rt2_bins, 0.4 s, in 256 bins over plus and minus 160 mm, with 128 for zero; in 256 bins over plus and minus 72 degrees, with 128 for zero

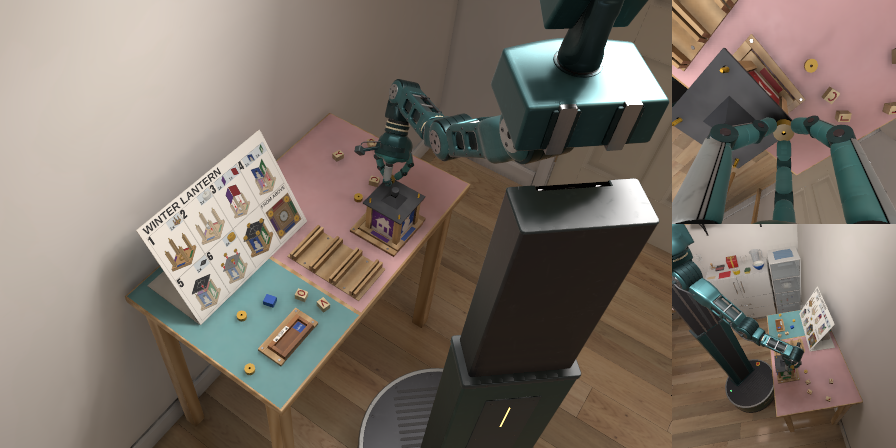R 502 144 140, 2 0 -100, 92 -39 2, 21, tips 0 -19 152, 16 9 152, -16 9 152. Base. Camera -717 431 1469, 62 -7 -78, -10 -99 1

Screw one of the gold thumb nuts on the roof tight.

0 128 128 128 130 130 44 245 128 129 127 128 128 128 129 128 127 128 128 128
